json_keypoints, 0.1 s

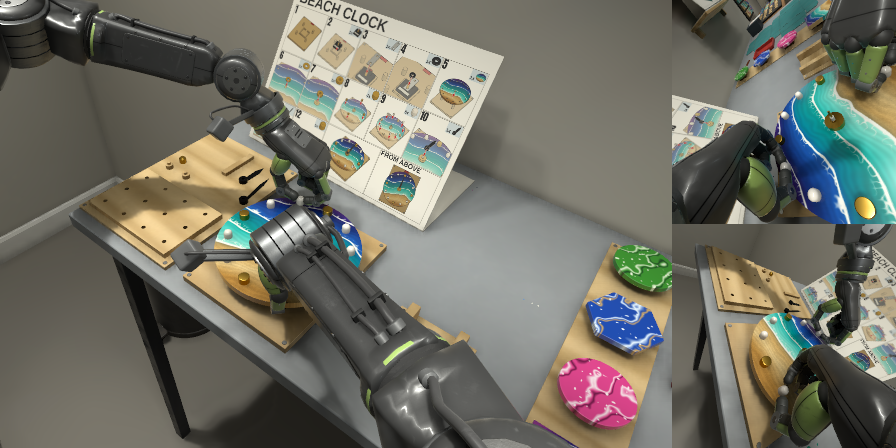R 429 25 37, 0 1 -100, 52 86 0, 8, tips 17 30 106, 18 64 108, 6 43 74, -10 41 66, -22 39 60. L 563 158 39, 0 1 -100, -56 83 1, 2, tips 18 -34 106, 18 -57 108, 7 -45 62, -10 -42 56, -22 -42 51. Base. Camera 204 -349 571, 48 56 -68, 79 -61 6
{"right": {"points": [429.1, 24.1, 157.0, 421.4, 12.8, 37.0, 435.9, 36.8, 37.0], "thumb": [17.1, 30.4, 106.2], "index": [17.7, 63.8, 107.9], "middle": [5.8, 43.2, 74.1], "ring": [-9.7, 40.5, 65.7], "little": [-21.7, 38.9, 59.5]}, "left": {"points": [563.1, 157.3, 159.2, 557.1, 167.3, 39.3, 569.2, 149.3, 39.1], "thumb": [17.8, -34.4, 105.9], "index": [18.4, -57.3, 108.1], "middle": [6.7, -44.9, 62.4], "ring": [-9.7, -42.2, 56.5], "little": [-21.9, -42.1, 51.0]}, "base": [0.0, 0.0, 0.000]}

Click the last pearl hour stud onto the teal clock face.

{"right": {"points": [429.2, 24.1, 157.4, 422.7, 14.7, 37.3, 435.0, 34.9, 37.4], "thumb": [17.1, 35.4, 106.2], "index": [17.7, 58.8, 107.9], "middle": [5.8, 43.3, 74.4], "ring": [-9.7, 40.6, 65.1], "little": [-21.6, 38.8, 59.5]}, "left": {"points": [563.2, 157.2, 159.5, 557.6, 166.6, 39.6, 568.8, 150.0, 39.4], "thumb": [18.1, -38.7, 103.7], "index": [18.8, -52.6, 105.7], "middle": [6.7, -44.9, 62.3], "ring": [-9.8, -41.6, 56.6], "little": [-21.4, -41.7, 51.3]}}
